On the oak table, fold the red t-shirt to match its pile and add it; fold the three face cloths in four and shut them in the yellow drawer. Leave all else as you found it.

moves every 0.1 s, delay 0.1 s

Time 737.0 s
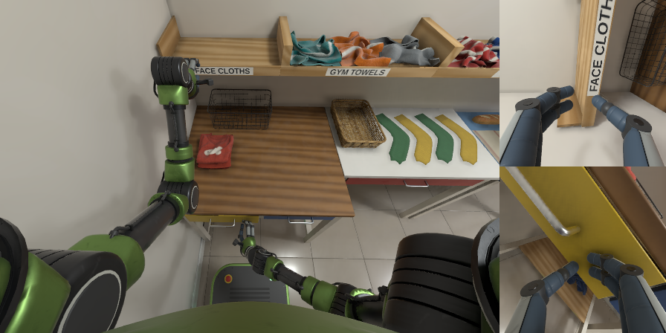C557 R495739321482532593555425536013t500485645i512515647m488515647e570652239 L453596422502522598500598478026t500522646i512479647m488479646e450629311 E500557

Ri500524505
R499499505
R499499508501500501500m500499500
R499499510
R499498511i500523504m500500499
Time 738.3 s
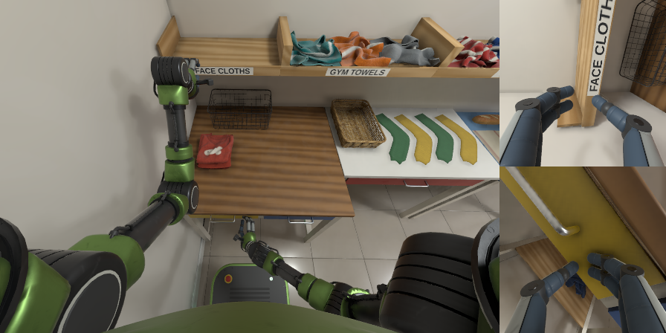C557 R496738327481531593555425536012t500485645i512515647m488514646e567652240 L453596422502522598500598478026t500522646i512479647m488479646e450629311 E500557

hold
R498499504
hold
R498499503t500495500i500526504m500504500 L500500499t500504500i500496500m500496500
R498499498t500487500i500536502m500513500 L501501496t500513500i500488500m500488500
R498499491t500479500i500548499m500521500 L501502492t500521500i500480500m500480500
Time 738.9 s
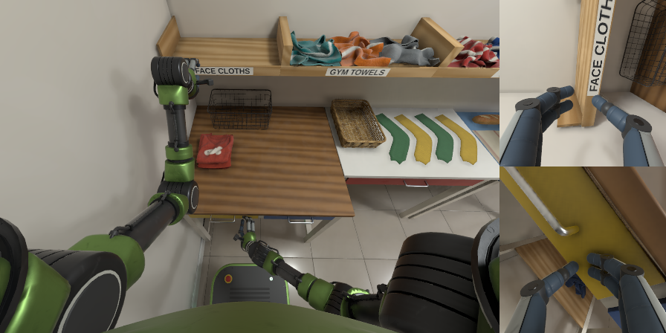C557 R489746323481531593555425536013t500485645i512515646m488515646e561660236 L446604418502522598500598478027t500523646i512478647m488478647e443636307 E500557

R499497481t500475500i500557494m500526500 L502504487t500518500i500482500m500482500
R499495474t500481500i500552492 L503506483
R501493470499501500500i500539490 L503509479500500501500m500494500
R504492468498500499500i500498500 L503512476
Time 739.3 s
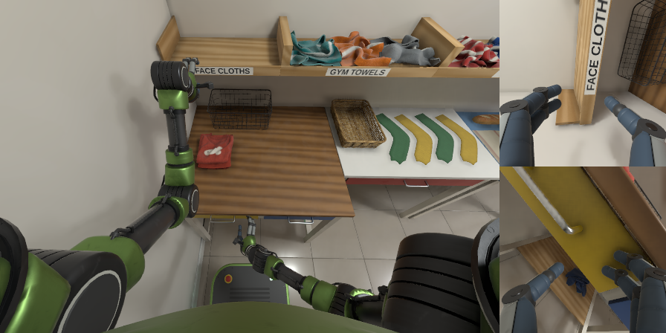C557 R495738321482531593555425536073t500460646i512562645m488538647e570652239 L454598418502522598500598478065t500542646i512460647m488460647e450631308 E500557

R509488468496499498500i500475505 L503514473
R515484470494499497500i500469507 L503516473i500499500
R521480472493498497500 L503518473499500500500
R526477474493498497500i500489501 L503519473
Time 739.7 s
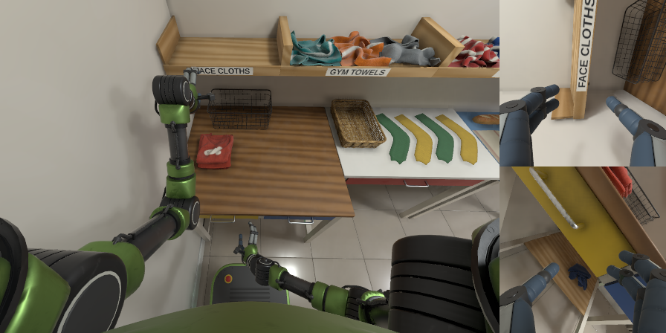C557 R498734310482535592554425539076t500456646i512554645m488543646e580649237 L454603410502522598499598478069t500544646i512458647m488457647e450637300 E500557

R529474477493498497500i500495500 L502520473
R530473480493498497500 L502521473499500500500
R529472484494499496500 L502520473498500500500
R528472487494499496500 L502519473
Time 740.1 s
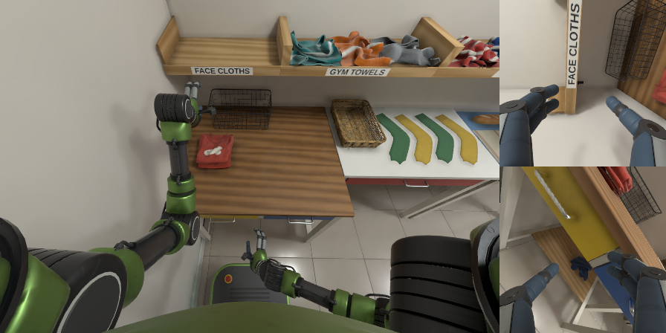C557 R507726302482545588550427547070t500456646i512544647m488543646e594644231 L455610401502523597499597477069t500544646i512457647m488457647e450642291 E500557

R526472489495498495500 L501519473498500500500
R525472491496498495500 L501519473498499500500
R524472492497498495500 L501518473498500500500
R525471493497498495500 L501518474498500500500
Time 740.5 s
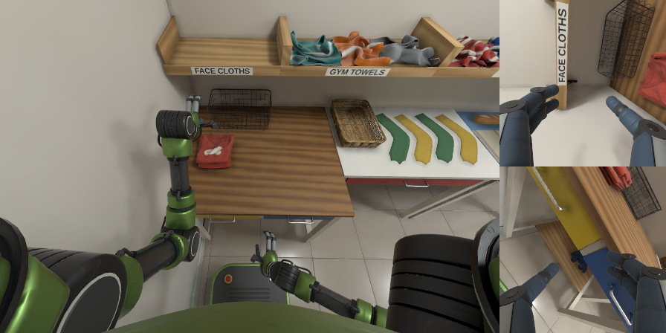C557 R517716298482552584545428554070t500456646i512543647m488543646e602637222 L456617391502526597499597474069t500544646i512457647m488457647e450647281 E500557

R525470493497498494500 L501518474498500500500
R525469493497498494500 L501518474498500500500
R524468494497498494500 L501518474498500500500
R525468495497499494500 L501519474498500500500
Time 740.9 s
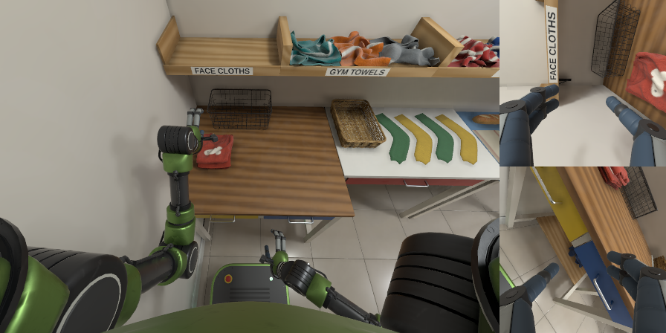C557 R526706295484556581538428558070t500456646i512543647m488543646e605631210 L456624382502528596499596472069t500544646i512457647m488457647e449650271 E500557

R523469497498499495500 L501517475498500500500
R521472498498499495500 L501515478498500500500
R517477499498499496500 L500512482
R513482499498499497500 L500510487499500500500
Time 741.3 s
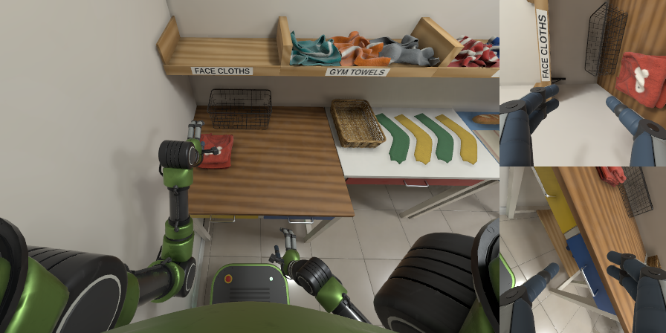C557 R527703290486560579533428561070t500456646i512543647m488543646e590633190 L450638370502530595499595470069t500544646i512457647m488457647e441660257 E500557

R507489500 L500505492
R503495500
L500500499
hold
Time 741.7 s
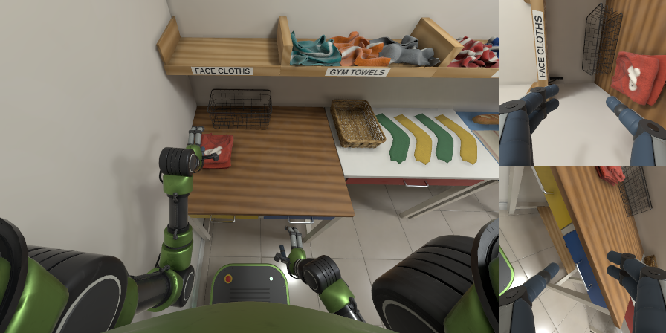C557 R531698290486562577530428563070t500456646i512543647m488543646e581631183 L450641367501531595499595469069t500544646i512457647m488457647e441660252 E500557

hold
hold
hold
hold
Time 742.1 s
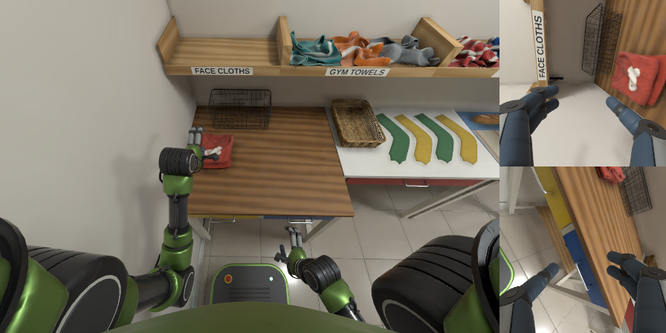C557 R531698290486562578530428563070t500456646i512543647m488543646e581631183 L450641367502531595499595469069t500544646i512457647m488457647e441660252 E500557

hold
hold
hold
hold
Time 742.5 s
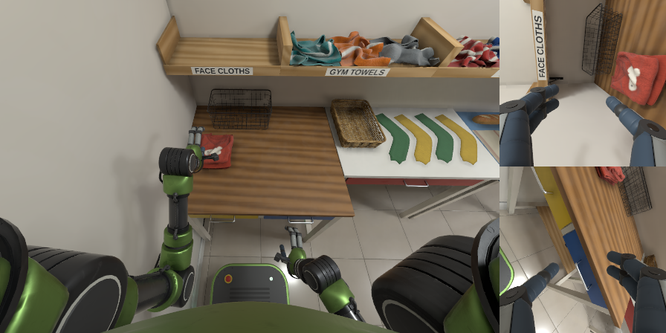C557 R531698290487562578530428563070t500456646i512543647m488543646e581631183 L450641367502531595499595469069t500544646i512457647m488457647e441660252 E500557

done
